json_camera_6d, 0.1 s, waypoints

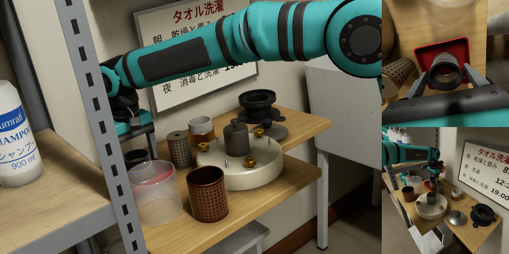R -135 85 1011, 16 90 40, -80 36 -49, 86. Camera 518, -16 -90 -40
{"arm": {"position": [-0.135, 0.085, 1.011], "rotation": [0.585, 0.244, -0.774, -0.796, 0.356, -0.489], "gripper": 0.086}}

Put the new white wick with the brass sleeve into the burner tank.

{"arm": {"position": [-0.138, 0.049, 0.996], "rotation": [0.588, 0.238, -0.773, -0.793, 0.362, -0.491], "gripper": 0.086}}
